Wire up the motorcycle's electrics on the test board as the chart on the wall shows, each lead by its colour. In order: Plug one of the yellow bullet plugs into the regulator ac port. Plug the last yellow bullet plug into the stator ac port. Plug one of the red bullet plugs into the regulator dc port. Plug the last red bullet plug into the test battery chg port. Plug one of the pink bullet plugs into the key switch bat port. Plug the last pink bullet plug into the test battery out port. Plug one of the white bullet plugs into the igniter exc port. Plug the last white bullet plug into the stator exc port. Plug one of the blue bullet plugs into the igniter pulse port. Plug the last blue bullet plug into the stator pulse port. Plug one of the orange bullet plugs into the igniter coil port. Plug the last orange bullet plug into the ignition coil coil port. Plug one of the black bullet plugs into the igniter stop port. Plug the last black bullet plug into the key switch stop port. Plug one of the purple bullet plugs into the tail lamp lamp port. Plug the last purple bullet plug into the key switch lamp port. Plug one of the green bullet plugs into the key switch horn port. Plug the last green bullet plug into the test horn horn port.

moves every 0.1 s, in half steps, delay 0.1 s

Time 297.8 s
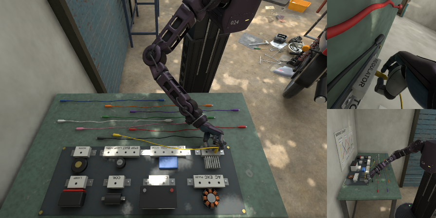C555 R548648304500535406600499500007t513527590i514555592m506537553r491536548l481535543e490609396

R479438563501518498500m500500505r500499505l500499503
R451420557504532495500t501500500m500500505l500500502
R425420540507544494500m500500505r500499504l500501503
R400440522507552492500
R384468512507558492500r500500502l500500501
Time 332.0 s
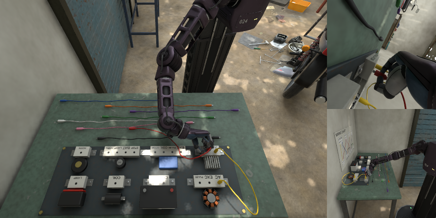C555 R542647302547534419587499550000t515530589i516547591m506538553r492537546l481535543e505606387

R499516502
R499520502
R500522500
R500522500
hold
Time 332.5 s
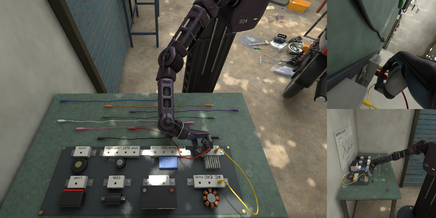C555 R541648302547534419587499550000t514530589i516547591m506538553r492537546l481535543e506607386

hold
R500504500
R502494501
R502492501
hold
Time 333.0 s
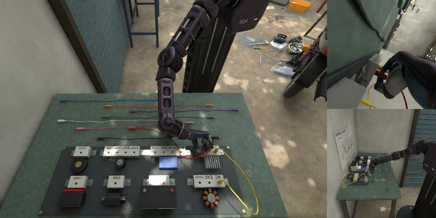C555 R542648302547535419587499550000t516530589i516547591m506538553r492537546l481535543e506606386

R502496501500500500500
hold
hold
Rt501511495i502489494
R502500501t499500500i500499500
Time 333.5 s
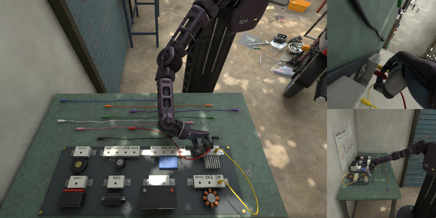C555 R541648302547535419587499550000t516530589i516547591m506538553r492537546l481535543e505606386

R501500503t500498500i500502500
R500498504t500496500i499503499
R495494513t500494500i499506499m500499502r500500501l500500501
R486486525500502500500t499494501i499506500m500499506r500497503l501498504
R471470545502514501500t499497501m500498506r500499504l500499503
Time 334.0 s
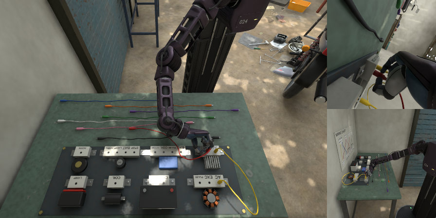C555 R541647304547535419587499550007t516525589i515552591m506537554r492536547l481535543e504606387

R458452555503528497500t499500501m500499506r500498506l501498504
R454438555506548496500m500500504l500500502
R454434545509564493500r500500503
R452442538513574494500i500499500m500501502r500500502l500500501
R446456531513578494500r500500502l500500501
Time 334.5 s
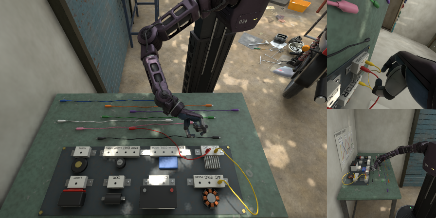C555 R529635314516539409599494516010t515524591i514556591m506536561r492534554l481534548e485595407

R437472526511578493500
R432484522511580493500l501500501
R430494521511580493500l501499502
R430500521511582493500l501500501
R430504523511582493500l500500501e502510507
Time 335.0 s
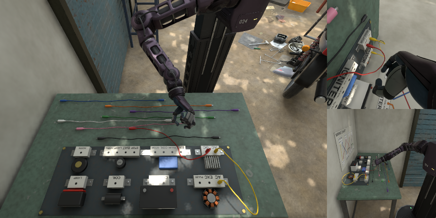C555 R512630321461549422587491451009t515524591i515555591m506537562r492534555l482533550e478586420

R429506525513582494500e507516494
R427506524513580494500e509520486
R426508526513580494500e513528481
R424510527512578496500e515528478
R426512528512572496500e514526480
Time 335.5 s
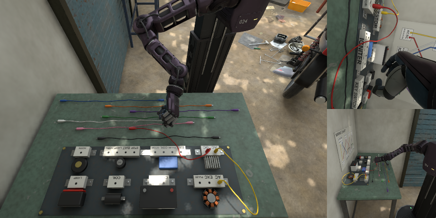C555 R493632329426559467537495407009t515524591i515555591m506537562r492534555l482533550e480590420

R438512524508554496500e512520485
R455508517505536498500
R478504509503518499500
hold
hold
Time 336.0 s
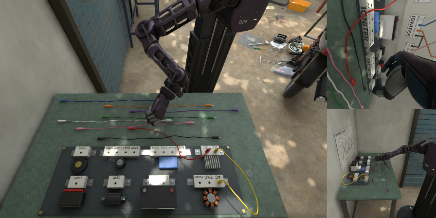C555 R481634334421562497504500400009t515524591i515555591m506537562r492534555l482533550e482594417

hold
B499496500
B496486500
B492472501
B489462502
B489459502
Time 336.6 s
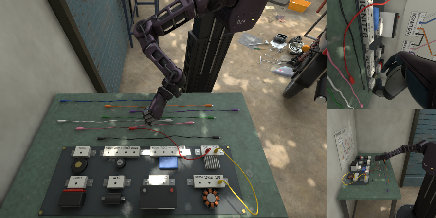C555 R477634334421561497504500400009t515524591i515555591m506537562r492534555l482533550e477594416

B491466501
B494478500
hold
hold
hold
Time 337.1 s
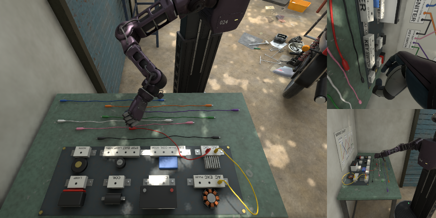C555 R461634333421562497504500400009t515524591i515555591m506537562r492534555l482533550e462594415

hold
hold
hold
hold
hold
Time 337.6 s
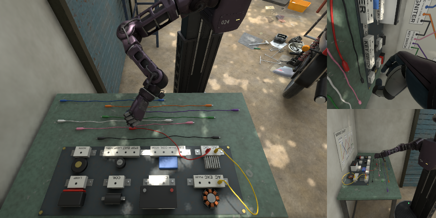C555 R461634333421562497504500400009t515524591i515555591m506537562r492534555l482533550e463594416

R502520501
R501544503500502500500
R501580503500504500500
R503598503500504500500
R503590503500504500500
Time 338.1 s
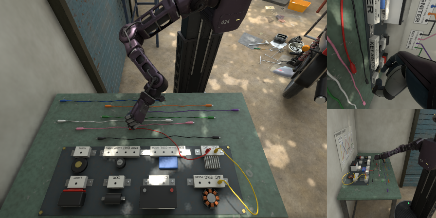C555 R461642333421562498503500400009t515524591i515555591m506537562r492534555l482533550e465599416

R503564503
R502538501
R502524501
R502512501
hold
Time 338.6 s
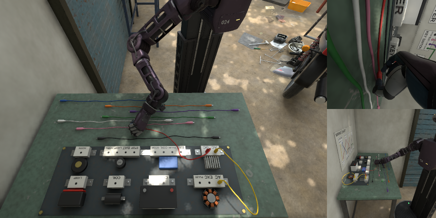C555 R461657334421562499501500400009t515524590i515555591m506537562r492534555l482533550e471608416

hold
hold
Rt502504500i501495500
hold
hold
Rt501503500i500495500
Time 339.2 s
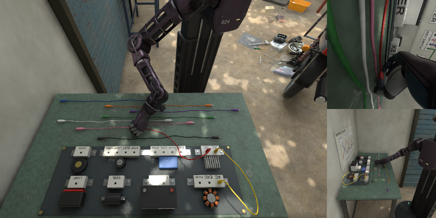C555 R462658334421562499501500400006t513525590i515552591m506537562r492534555l482533550e471609416

Ri500495500
Rt501498500
Rt502503499i501496498
Rt503513494i503488492m500500498r500500498l500500498
Rt504522488i504482486m500500497
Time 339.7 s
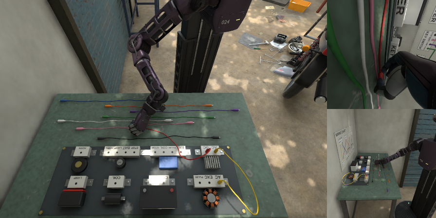C555 R462658334421562499501500400003t513526590i515547591m506537562r492534555l482533550e471609416

Rt504523486i505480484r500500497l501500498
R502494501m500500497l501500498
R502480501t505523486i505479484r500500498
R503456497495504496500t505522487i505480485m500500497r500500498l500500498
R507432492488512487500t504517490i504483488r500500498l500500498e485476494
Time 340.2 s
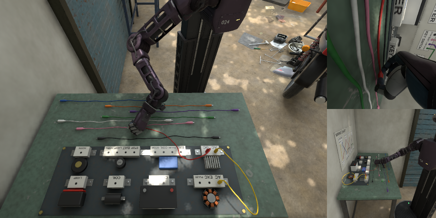C555 R462656334421562499501500400001t513528590i516547592m506537558r492534552l482533547e470608417

R513410483477524475500t503513493i503487492m500500497r500500498e489480489
R519398473467534462500t503512494i503489493r500500498l500500498
R520408465465534461500t503513493i503488492m500500498r500500498e546556485
R518438468473526471500t503515492i504485490m500500498r500501498l500501498e608618485
R515470476482518480500t503518490i504484488m500501498e637626476
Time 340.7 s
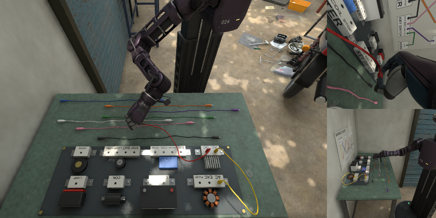C555 R465636329437578499479482404002t514528591i515547592m506537555r492534549l482533544e471608414

R516482480487516484500t503520488i504482486e628592465
R514482480486516486500t504522486i505480484r499501499l500501499e606554456
R514480480486516486500t504523484i505478481e587534456
R519480473482518480500t504521487i505480484e581520449
R533480452471528468500t503517490i503484488m500500499r500501499e583506431
